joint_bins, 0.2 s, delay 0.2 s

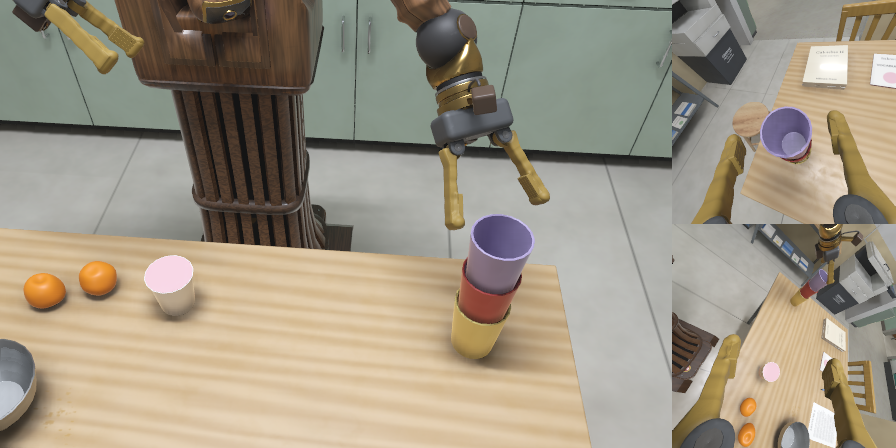R joints 127 49 69 124 124 34 -43, 404 -40 363, 18 75 -64, 92 10 38, 100. L joints 136 -14 -38 116 142 -29 66, 542 441 265, 70 34 -63, 44 -90 0, 100. Torso joints 380. Camera 1069 298 785, -68 -6 -73, -9 100 0

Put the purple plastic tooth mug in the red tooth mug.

128 128 128 128 128 128 128 255 148 125 133 139 118 135 131 254 128
